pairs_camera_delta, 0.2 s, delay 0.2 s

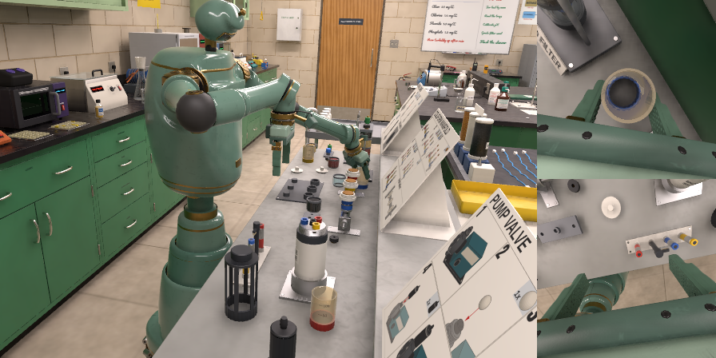R 37 -39 1223, -3 94 34, -25 32 -91, 110. L 401 -21 1857, 37 76 53, 52 30 -80, 56. Base. Camera 645, 3 -94 -33

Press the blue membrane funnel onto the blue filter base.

R: position x=+0 y=+0 z=+0 | L: position x=-4 y=-25 z=-11 rotation rx=+0.2 ry=+1.1 rz=+0.1 grip=-10 | base forward=+0 left=+0 turn_left=+0.0
